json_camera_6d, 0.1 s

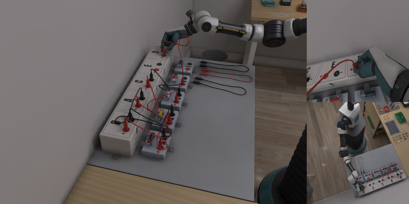R 54 -247 1335, -46 89 1, -75 -39 53, 0, tips 16 37 124, 16 57 126, 7 45 62, -10 43 56, -22 42 51. Base. Camera 1576, -2 -78 -63
{"arm": {"position": [0.054, -0.247, 1.335], "rotation": [-0.475, -0.240, -0.847, -0.751, -0.391, 0.532], "gripper": 0.000, "thumb": [0.016, 0.037, 0.124], "index": [0.016, 0.057, 0.126], "middle": [0.007, 0.045, 0.062], "ring": [-0.010, 0.043, 0.056], "little": [-0.022, 0.042, 0.051]}, "base": [0.000, 0.000, 0.000]}

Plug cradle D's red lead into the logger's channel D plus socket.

{"arm": {"position": [0.054, -0.245, 1.337], "rotation": [-0.385, -0.198, -0.901, -0.850, -0.305, 0.430], "gripper": 0.000, "thumb": [0.018, 0.060, 0.114], "index": [0.020, 0.033, 0.114], "middle": [0.007, 0.045, 0.062], "ring": [-0.010, 0.043, 0.056], "little": [-0.021, 0.041, 0.052]}, "base": [0.000, 0.000, 0.000]}
